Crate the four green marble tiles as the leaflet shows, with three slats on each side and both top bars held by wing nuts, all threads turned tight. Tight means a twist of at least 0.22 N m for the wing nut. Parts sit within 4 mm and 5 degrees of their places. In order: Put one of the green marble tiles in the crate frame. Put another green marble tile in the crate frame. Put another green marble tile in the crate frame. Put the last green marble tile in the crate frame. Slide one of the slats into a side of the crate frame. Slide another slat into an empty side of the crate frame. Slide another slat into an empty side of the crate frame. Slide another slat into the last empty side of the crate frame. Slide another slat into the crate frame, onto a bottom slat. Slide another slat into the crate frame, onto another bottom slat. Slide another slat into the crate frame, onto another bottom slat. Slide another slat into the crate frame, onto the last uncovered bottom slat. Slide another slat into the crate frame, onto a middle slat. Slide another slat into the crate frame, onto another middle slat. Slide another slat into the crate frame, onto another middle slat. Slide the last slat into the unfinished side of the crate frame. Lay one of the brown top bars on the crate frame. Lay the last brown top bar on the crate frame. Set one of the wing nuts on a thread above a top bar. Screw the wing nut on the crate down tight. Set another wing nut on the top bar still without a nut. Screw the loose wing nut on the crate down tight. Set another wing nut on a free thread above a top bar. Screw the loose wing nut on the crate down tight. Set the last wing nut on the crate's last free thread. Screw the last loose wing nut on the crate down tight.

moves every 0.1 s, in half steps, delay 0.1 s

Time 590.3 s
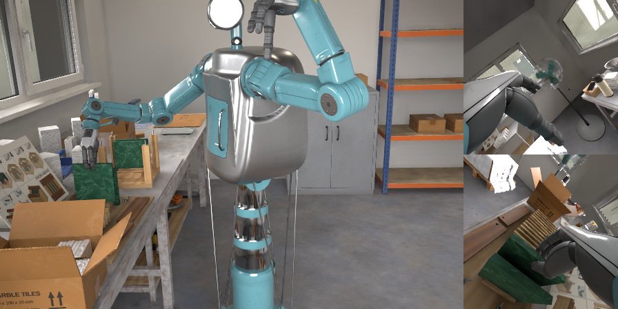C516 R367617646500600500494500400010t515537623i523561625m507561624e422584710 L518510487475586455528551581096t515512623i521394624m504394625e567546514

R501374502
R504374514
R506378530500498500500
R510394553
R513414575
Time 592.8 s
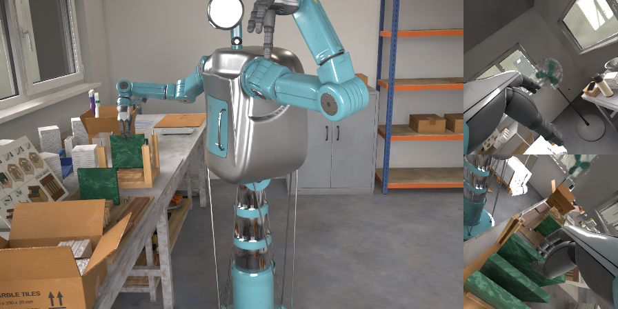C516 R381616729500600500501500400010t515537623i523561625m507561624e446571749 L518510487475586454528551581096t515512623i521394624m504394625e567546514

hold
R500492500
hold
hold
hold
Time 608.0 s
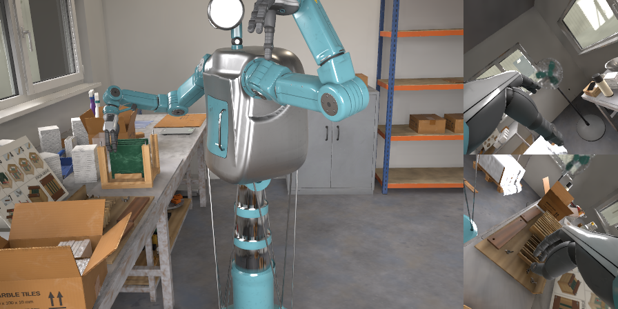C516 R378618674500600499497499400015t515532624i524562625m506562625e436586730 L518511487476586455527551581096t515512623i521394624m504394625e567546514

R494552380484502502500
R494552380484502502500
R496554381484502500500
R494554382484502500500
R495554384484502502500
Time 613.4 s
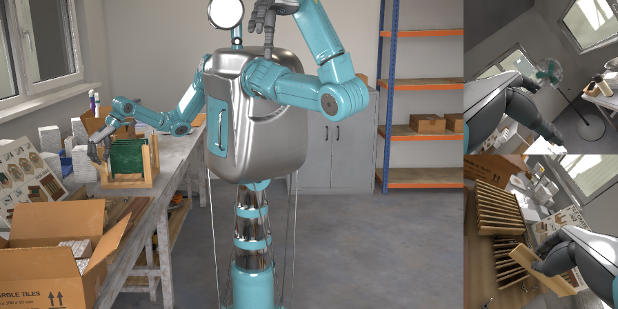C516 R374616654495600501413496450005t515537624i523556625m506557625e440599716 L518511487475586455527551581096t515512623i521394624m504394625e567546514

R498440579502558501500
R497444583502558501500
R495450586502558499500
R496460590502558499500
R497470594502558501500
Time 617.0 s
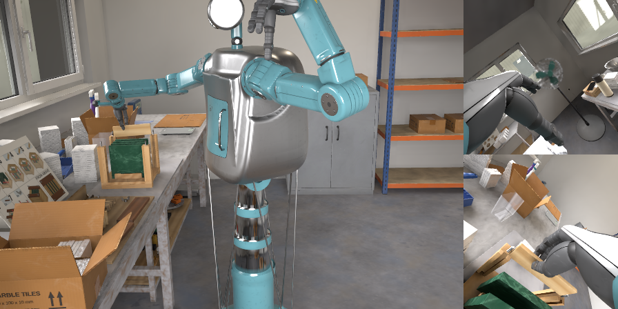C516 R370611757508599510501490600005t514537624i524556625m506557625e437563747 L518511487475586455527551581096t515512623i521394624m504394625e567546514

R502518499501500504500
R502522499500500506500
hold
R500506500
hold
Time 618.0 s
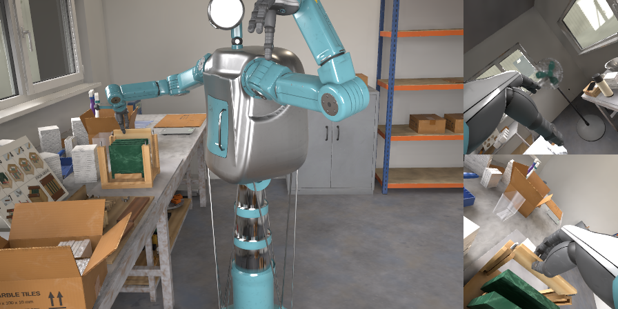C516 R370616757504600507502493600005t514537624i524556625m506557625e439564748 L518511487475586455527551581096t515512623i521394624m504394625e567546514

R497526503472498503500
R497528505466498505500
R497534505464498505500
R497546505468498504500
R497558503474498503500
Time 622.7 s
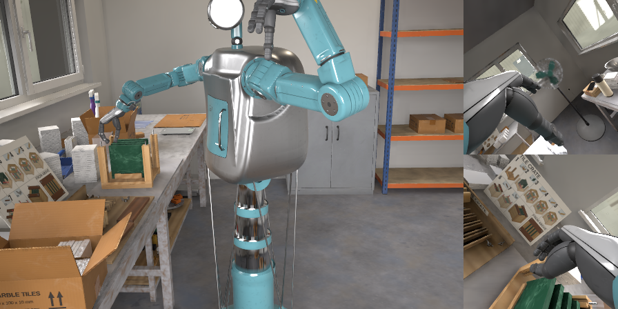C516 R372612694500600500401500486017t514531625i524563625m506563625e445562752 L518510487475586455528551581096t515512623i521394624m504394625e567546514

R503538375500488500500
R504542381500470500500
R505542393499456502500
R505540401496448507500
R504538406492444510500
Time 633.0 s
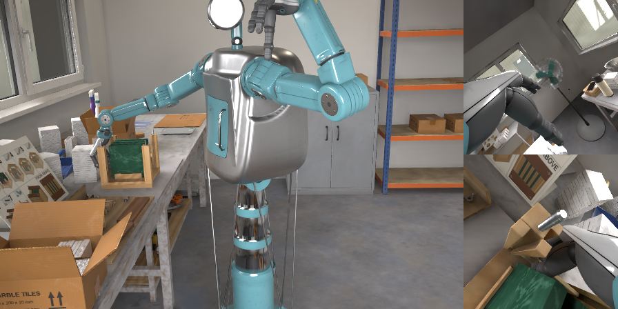C516 R356650723540592500408540499006t514536624i524556625m506557624e427574731 L518510487475586455527551581096t515512623i521394624m504394625e567546514

hold
R499506498t502507498i499498499m500498499
R497502497t500499500i500499500m500499500
R498484499i500501500m500501500
R498460499t500499500i500502500m500502500
R499434502t500499500i500503500m500503500
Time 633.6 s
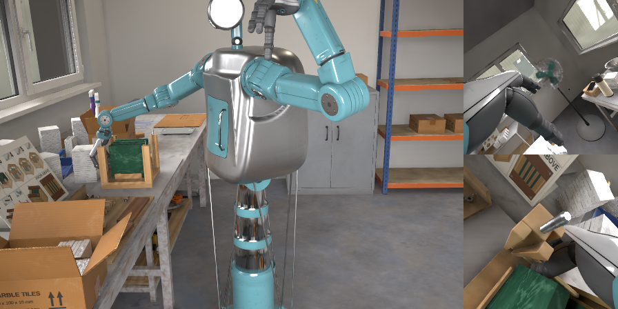C516 R355648723541591500409541499009t514533625i524557625m506557624e427572732 L518511487475586455527551581096t515512623i521394624m504394625e567546514

R501414502
R500394500t501499500i500503501m500503501
R501380498500498500500t501498500i500503501m500503501
R504380483498488509500
R510390460498474517500i500502500e523452540
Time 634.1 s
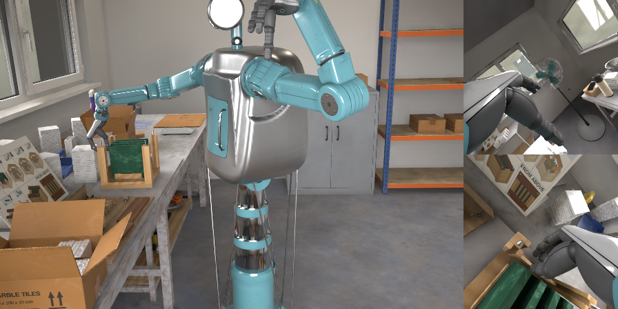C516 R355622722539592501408539498015t515531625i524561625m506561625e429562741 L518511487475586454527551581096t515512623i521394624m504394625e567546514

R517430421496464524500
R523472389495458528500m500501500
R526504371491456529500
R526516369487456530500
R525528374484456527500
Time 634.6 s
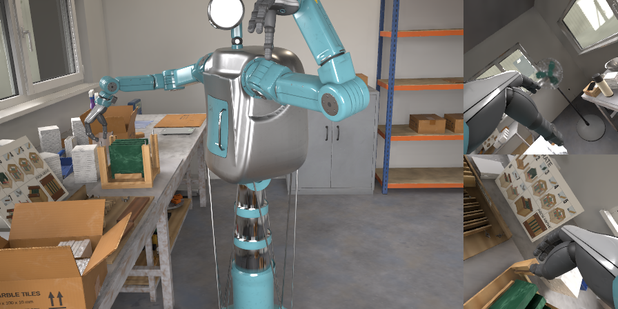C516 R360611698515599507408516465017t515531624i524563625m506563625e434559746 L518511487475586455527551581096t515512623i521394624m504394625e567546514

R524538376485456522500
R522544377489456515500
R520546377493456506500
R520546377495454505500
R520546379491454506500e471546437
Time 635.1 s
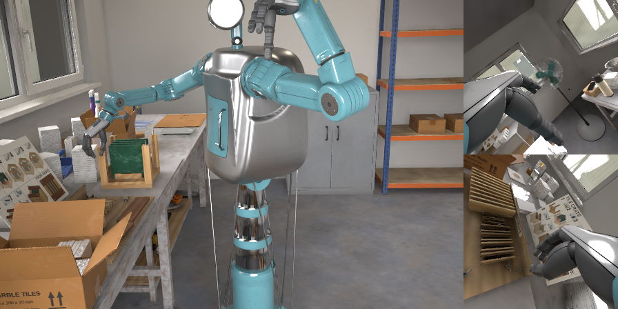C516 R365621666499600499428499431017t515531624i524563625m506563625e429572735 L518511487475586455527551581096t515512623i521394624m504394625e567546514

R521546381488456509500
R519546381486456508500
R521546381486456508500
R521546381486456508500
R519546383485458506500
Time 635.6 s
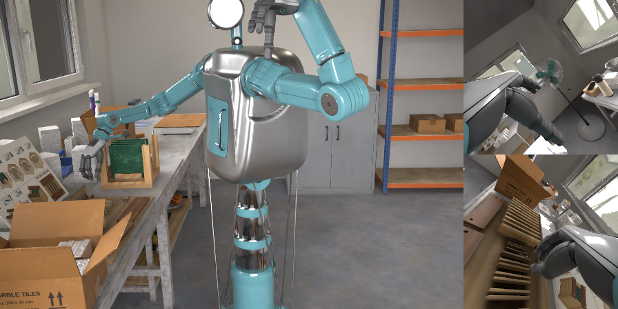C516 R370633634495599487462486409017t515531624i524563625m506563625e424583716 L518510487475586455527551581096t515512623i521394624m504394625e567546514

R516544388485458504500
R514544401486462504500
R512544420488470503500
R509544446494482502500
R507540469
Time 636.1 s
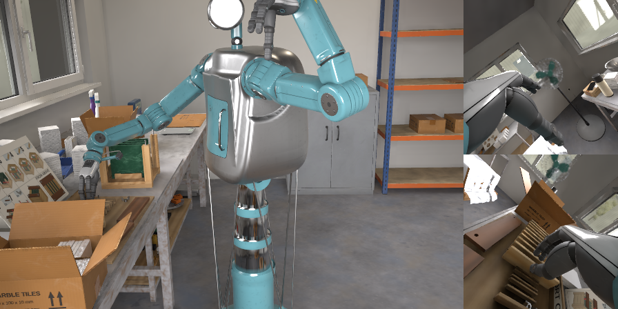C516 R374645608499597474493474404017t515531624i524563625m506563625e423590691 L518511487475586455527551581096t515512623i521394624m504394625e567546514

R503524487501498502500
hold
hold
hold
R500510500
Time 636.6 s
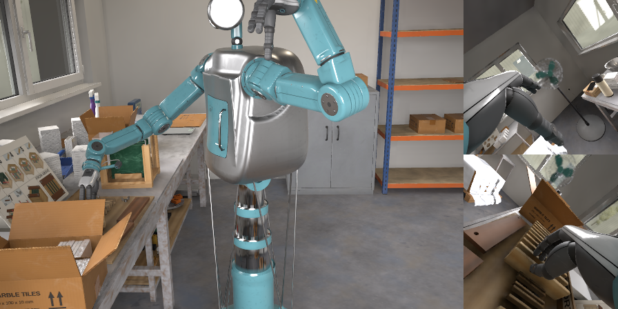C516 R374649605498597474495474403017t515531624i524563625m506563625e423590688 L518511487475586455527551581096t515512623i521394624m504394625e567546514

R500520500500502500500
R499522498
R500518500
R498514501
R499510502t500503500i500497500m500498500
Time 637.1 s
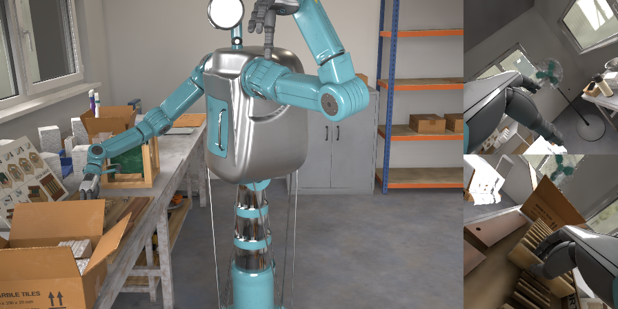C516 R374653605498597474494474404017t515531624i524563625m506563625e424592685 L518511487475586455527551581096t515512623i521394624m504394625e567546514

R501504502t500506500i500495500m500495500
Ri500495500
Rt500505500i500495500m500495500
Rt500505500i500495500m500495500
Rt500501500i500499500m501500500
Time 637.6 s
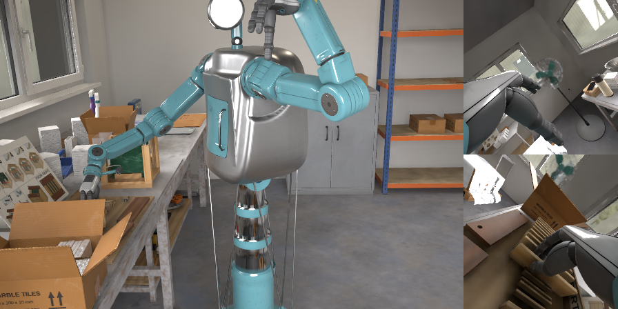C516 R374654605498597474494474404006t515536625i524557626m506557626e424592685 L518511487475586455527551581096t515512623i521394624m504394625e567546514

Rt501506498i499498499m500499499
Rt501512496i499496498m500496498
Rt501514495i499493497m499494497
R499494498504500499500
R499488498510500497500t501513495i499492497m499493497
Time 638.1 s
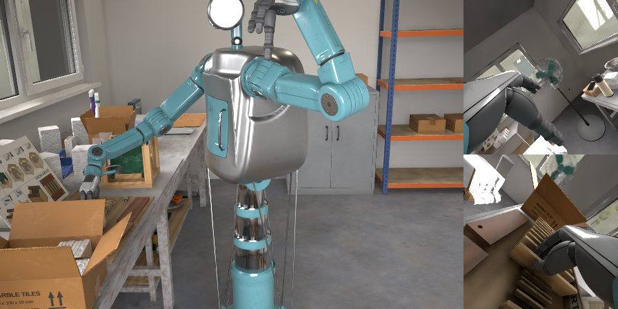C516 R374654605498597475494475403004t515538624i524557625m506557625e424591685 L518511487475586455527551581096t515512623i521394624m504394625e567546514

R498480494520500499500m500493497
R500474494531500498500i498493498
R499462498527500499500
R501454510516500500500
R504452538511498501500e482476550
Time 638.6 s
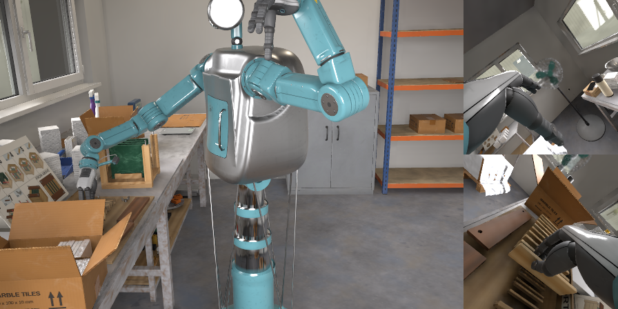C516 R374646606499600495494495400004t515537624i524556626m507557625e419585686 L518511486475586455527551581096t515512623i521394624m504394625e567546514

R508454564509498502500
R513452592
R517448605501498502500
R518444615499496502500
R518444617497496503500
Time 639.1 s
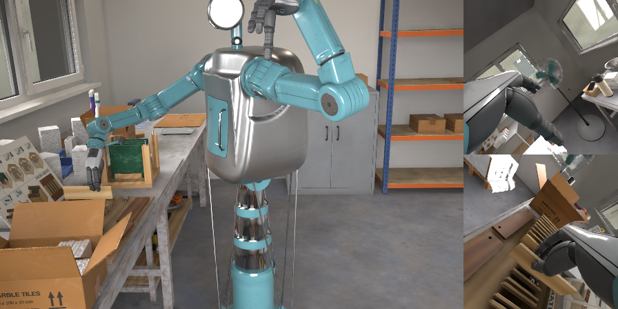C516 R378633629497600498495498400004t515537624i524556626m507557625e419579712 L518511487475586455528551581096t515512623i521394624m504394625e567546514

R518444617496498501500
R518444615496498501500
R516444616496496501500
R516444618497496503500
R516442618497498503500e552424588
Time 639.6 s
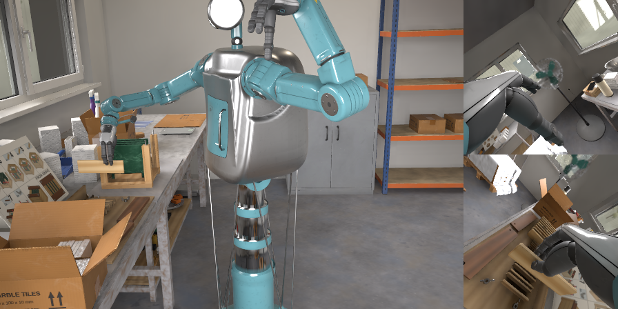C516 R382618659494600495498495400004t515537624i524556626m507557625e430567739 L518511487475586455527551581096t515512623i521394624m504394625e567546514

R516442618497498503500e553416577
R516444618e556414566
R516446616496496501500
R516450616496496501500
R515458614497498503500
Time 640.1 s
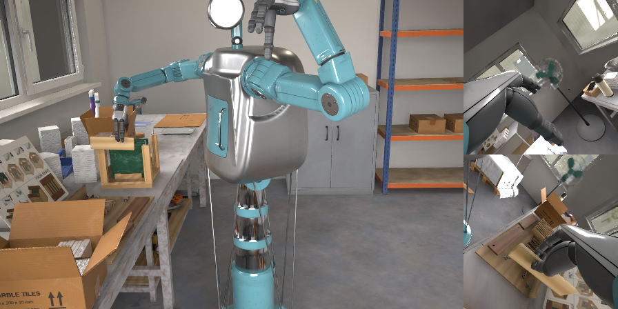C516 R387604690492599492500492400004t515537624i524556626m507557625e445543756 L518511487475586454527551581096t515512623i521394624m504394625e567546514

R515476604499498502500e549426520
R512494588
R510514562
R506526538500500500500
R503522518
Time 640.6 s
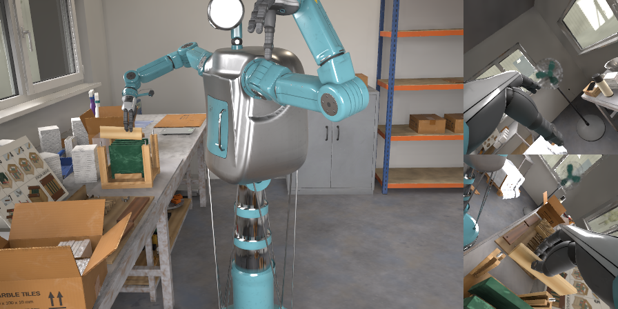C516 R390604709491599490501490400004t515537624i524556626m507557625e453532758 L518510487475586455527551581096t515512623i521394624m504394625e567546514

hold
hold
hold
hold
R501510498499500496500
R501518496498502494500
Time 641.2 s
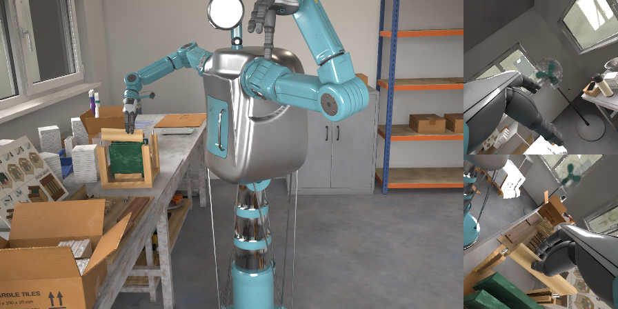C516 R390605710492599490501490400004t515537624i524556626m507557625e452533758 L518511487475586455527551581096t515512623i521394624m504394625e567546514

R499520496t502514495
R500516500
R502514499
R502510499
R502508499
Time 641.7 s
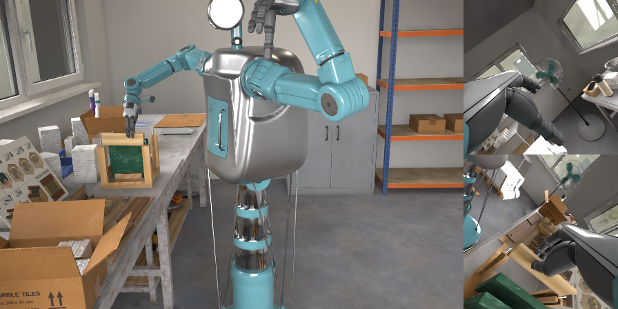C516 R390610710493599490500490401004t515537624i524556626m507557625e451535758 L518511487475586455527551581096t515512623i521394624m504394625e567546514

R502506501
R502508499499500498500
R500512500
R498518501499500496500
R498522501500500494500
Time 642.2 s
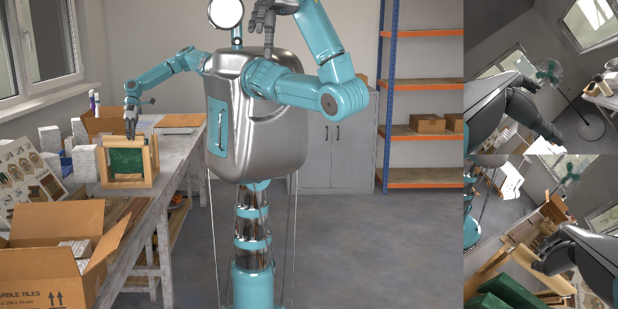C516 R390612710495599490500490401004t515537624i524556626m507557625e450536758 L518511487475586455527551581096t515512623i521394624m504394625e567546514

R499516498
R500506500
hold
hold
R502510501506500500500
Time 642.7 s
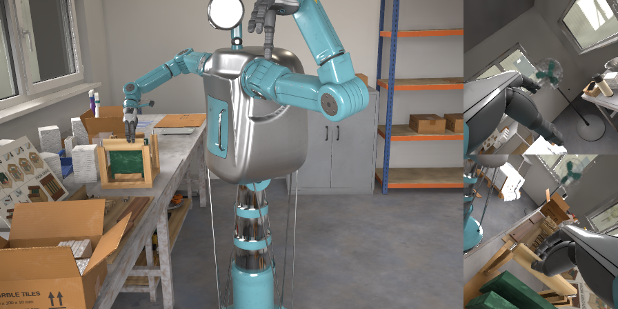C516 R390614710497599490500490401004t515537624i524556626m507557625e449538757 L518511487475586455527551581096t515512623i521394624m504394625e567546514

R502520501512500499500
R503524497520500499500
R505524495528500497500
R505526495534498497500t503513496
R502534493536498497500
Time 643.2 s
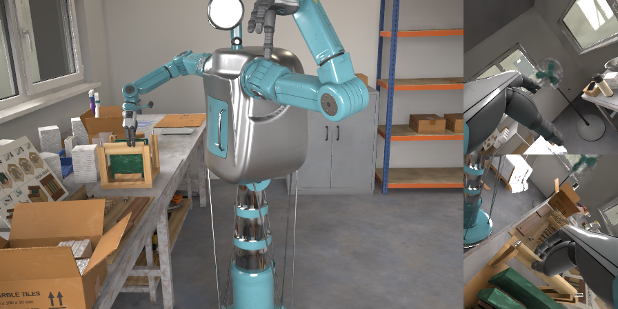C516 R390620710498600509500509400004t514537624i524556626m507557625e447542757 L518511487475586455527551581096t515512623i521394624m504394625e567546514

R503546495532500498500
R503558497526500497500
R502568499516500498500
R502574501
R503572503
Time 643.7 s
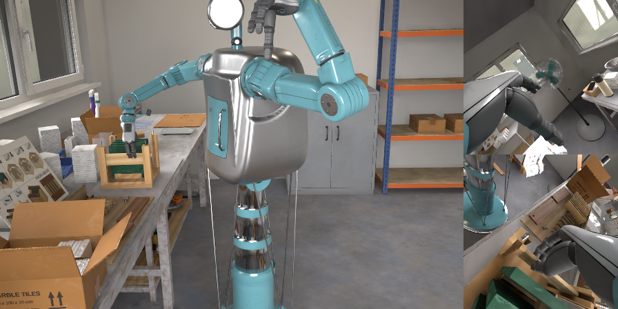C516 R390634709500596527501527404005t515536625i523556625m506556624e442553753 L518511487475586455528551581096t515512623i521394624m504394625e567546514

R503564503
R503554503t504515495m499495499
R503546503
R503538503
R503530503
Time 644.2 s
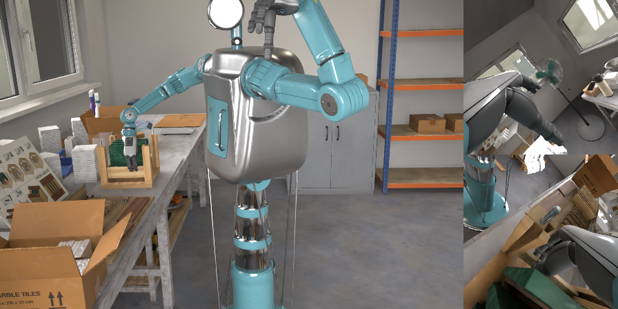C516 R390647709500596527501527404005t515536625i523556625m506556625e441560750 L518511487475586455528551581096t515512623i521394624m504394625e567546514

R503518503
hold
hold
R502504501t503511496i499495498m500497498
R504500499t501504499i500498499m500499499
R504482499t500499500i500501500m500501500
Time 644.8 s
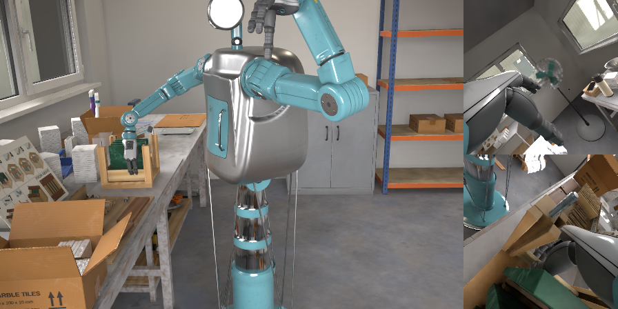C516 R390649709500596527501527404006t514535625i523555625m506556625e441561750 L518511487475586455528551581096t515512623i521394624m504394625e567546514

R502456499i500502501m500502501
R500428500t500499500i500502500m500502500
R500408500t500498500i500502500m500502500
R498388501t500497500i500504500m500504500
R499376496498500499500t501499499i500502500m500502500
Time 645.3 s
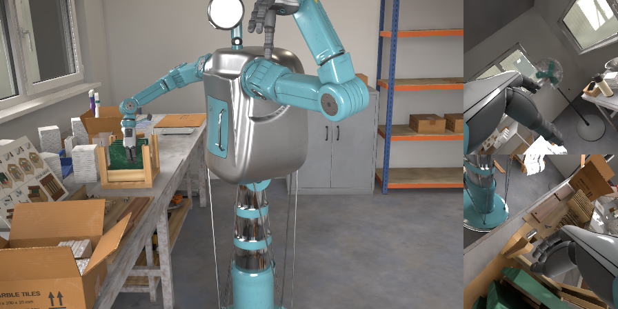C516 R391630709500596528501528404012t514532625i524559626m506559625e443550754 L518511487475586454527551581096t515512623i521394624m504394625e567546514

R499380473492498500500t501498500i500503500m500503500
R499398442485496500500
R499436407479496499500t500499500i500502500
R498472381477496498500
R498490366477496498500e455560462
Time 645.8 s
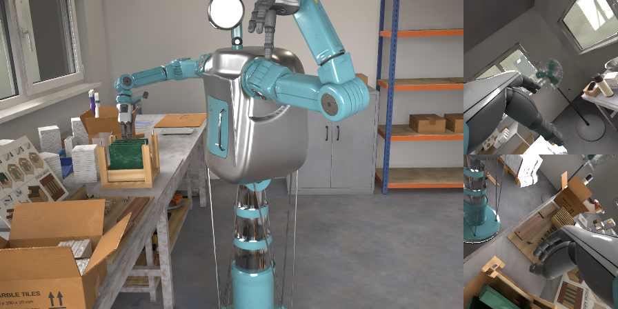C516 R391608691499599515503515401017t515531625i524562626m506562625e441550753 L518511487475586454527551581096t515512623i521394624m504394625e567546514

R498492364479496499500e450560451
R498492364481496499500e448560441
R500494364485496498500e445560430
R498492364492496500500
R498492364496496501500
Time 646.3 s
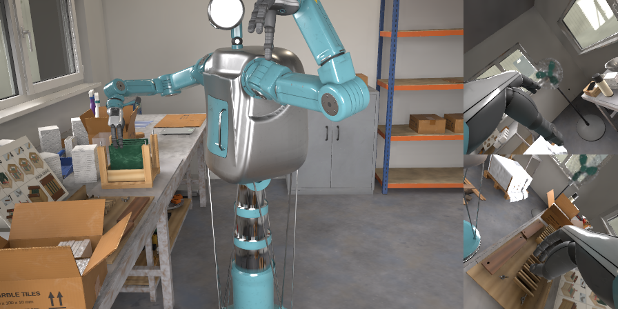C516 R390606655500600501507501400017t515531625i524563626m506562625e426565735 L518511487475586455528551581096t515512623i521394624m504394625e567546514

R497490362498496501500
R498490364
R500492372501496502500
R501494384
R500494403498496501500
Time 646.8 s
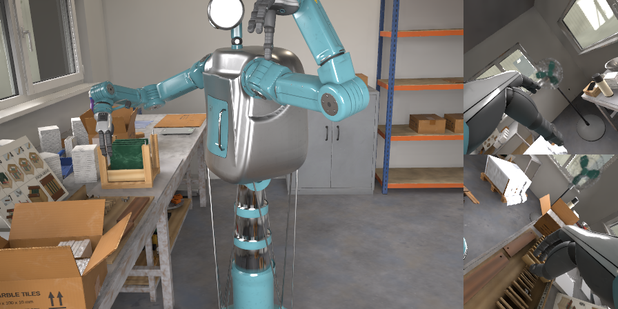C516 R390604621500600501511501401017t515531625i524563626m506562625e414571707 L518511487476586454527551581096t515512623i521394624m504394625e567546514

R499494426
R500498459
hold
R500500500
hold
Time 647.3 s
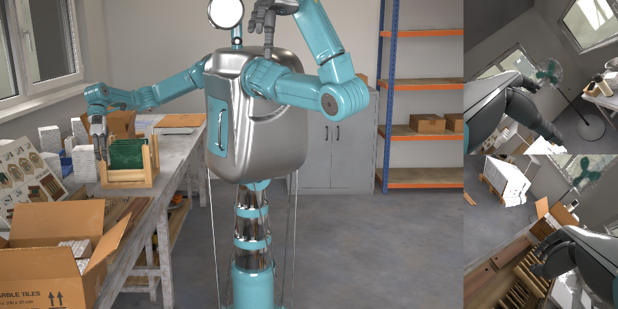C516 R390603610500600500512500401017t515531625i524563626m506562625e412571697 L518511487475586454528551581096t515512623i521394624m504394625e567546514

hold
B502503497
B509512489
B518525478
B526536468
B532542463
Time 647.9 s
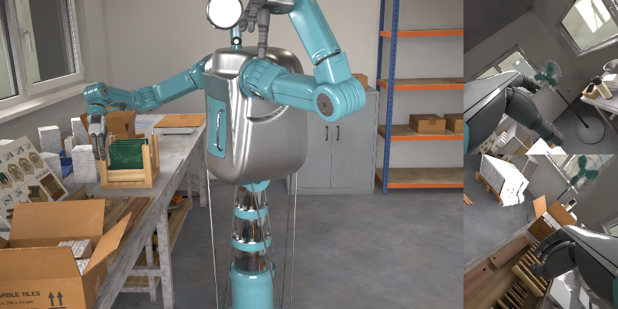C516 R387603608500600500507500400017t515531625i524563626m506562625e413572692 L510510479473585455531552580096t515512623i521394624m504394625e557546500

B533543461
B530540464
B524532471
B515520482
B505508493
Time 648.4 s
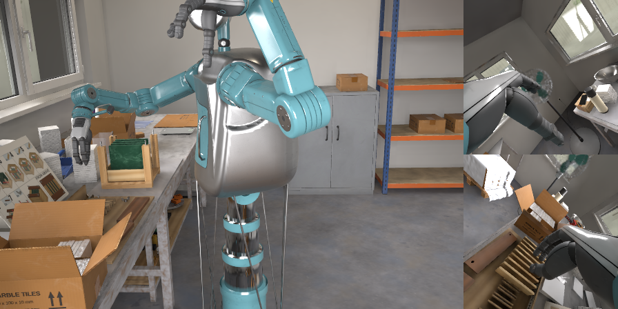C516 R376604599500600500494500400017t515531625i524563626m506562625e413572681 L482511454468586460541551576096t515512623i521394624m504394625e534546472

hold
hold
hold
hold
hold
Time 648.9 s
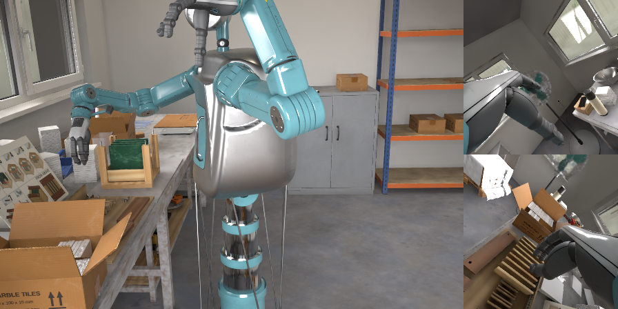C516 R376603599500600500494500400017t515531625i524563626m506562625e414571681 L481511454468586460541551575096t515512623i521394624m504394625e534546473

hold
hold
hold
hold
Re504516491
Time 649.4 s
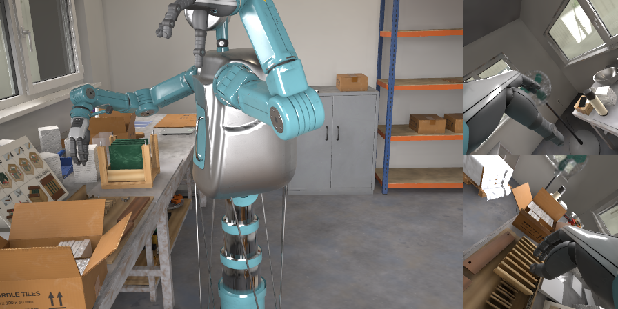C516 R376603599500600500494500400017t515531625i524563626m506562625e414571681 L481511454468586460541551575096t515512623i521394624m504394625e534546472

Re512538476
Re520554464
Re521556455
Re522552449
Re525548444
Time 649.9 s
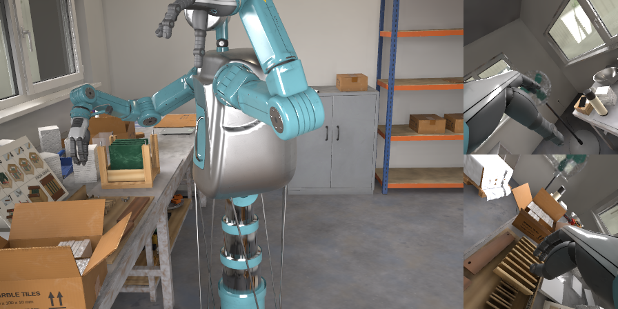C516 R376603599500600500494500400017t515531625i524563626m506562625e418584671 L481511454468586460541551575096t515512623i521394624m504394625e534546472

Re526542440
Re525538436
Re526532431
Re525524429
Re521516439
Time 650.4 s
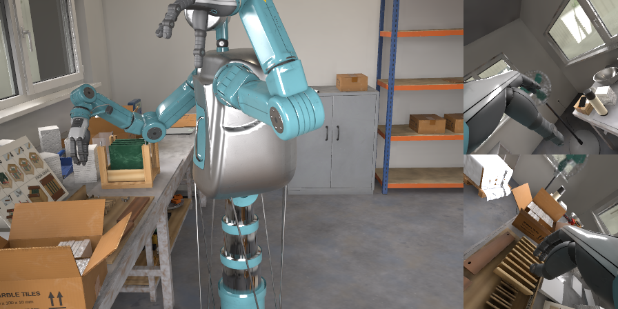C516 R376603599500600499494499400017t515531625i524563626m506562625e425593655 L481511454468586460541551575096t515512623i521394624m504394625e534546472

hold
hold
hold
R501522502496500501500
R501546502492500500500e517520533
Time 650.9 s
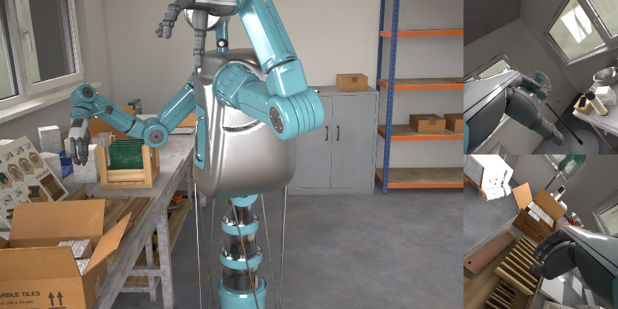C516 R376604599500600499494499400017t515531625i524563626m506562625e427595651 L481510454468586460541551575096t515512623i521394624m504394625e534546472

R501574502488500501500e521526557
R501592502484500500500e524524568
R501612502480500501500e534528566
R501622504476500502500e542530541
R501618504478500502500
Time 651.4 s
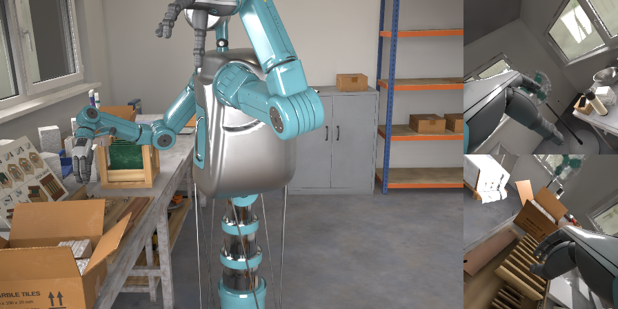C516 R376626599499599486494486401017t515531625i524563626m506562625e435602665 L481511454468586460542551575096t515512623i521394624m504394625e534546472

R501604502480500501500
R502582499e515512500
R502560499496500501500e502502508
R499530502
R498510501
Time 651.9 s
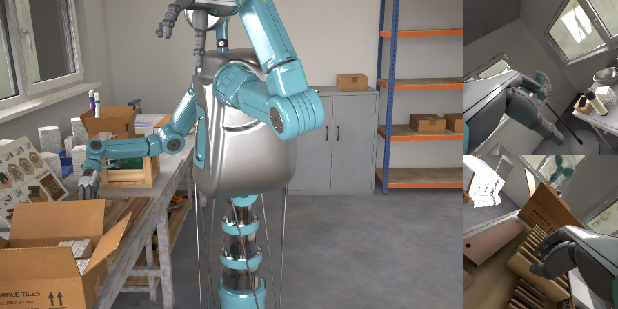C516 R377648599499597475494475403017t515531625i524563626m506562625e438604666 L481511454468586460541551575096t515512623i521394624m504394625e534546472

R500500500
hold
hold
R499498498498500501500
hold
R499508498
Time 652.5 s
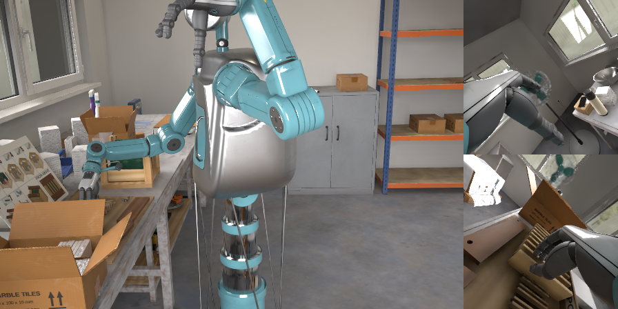C516 R376649599499597474495474404017t515531625i524563626m506562625e438604666 L481511454468586460541551575096t515512623i521394624m504394625e534546472

R499520498
R500522500
R500518500
R501514502
R501510502t500504500i500497500m501497500
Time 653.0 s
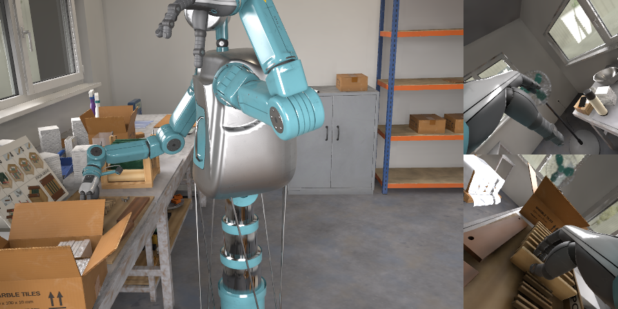C516 R376653599499597474495474404017t515531625i524563626m506562625e438604664 L481511454468586460541551575096t515512623i521394624m504394625e534546472

Rt500506500i500494500m501495500
Rm500495500
Rt500505500i500494500m500495500
Rt500501500i500494500m500495500
Rt500504499i500498499m500499499
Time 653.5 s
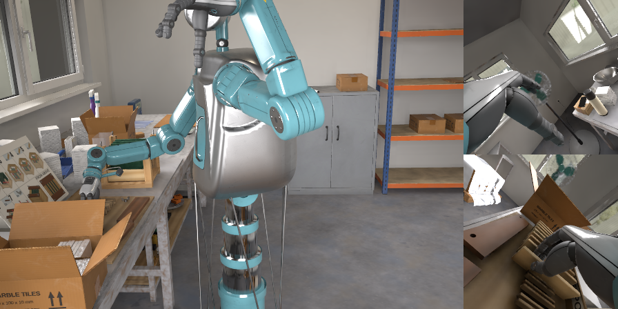C516 R376654599499597474495474404007t515535625i524557626m507557626e439604664 L481511454468586460541551575096t515512623i521394624m504394625e534546472

Rt501510497i499497498m499498498
Rt502515494i498496497m499496497
Ri498494498
R499494498504500499500t501513495i499492497m500494497
R499488498510500499500
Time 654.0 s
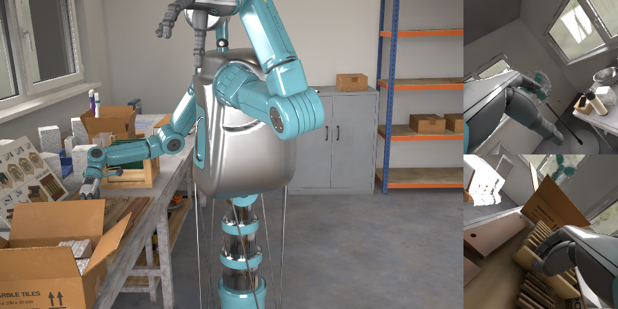C516 R376654599499597474494474404005t515537624i523557626m506557625e438604664 L481511454468586460541551575096t515512623i521394624m504394625e534546472

R499480496523500500500t501513496
R499474496531502498500
R499462498526506497500
R503452510516512500500
R510448537512520499500
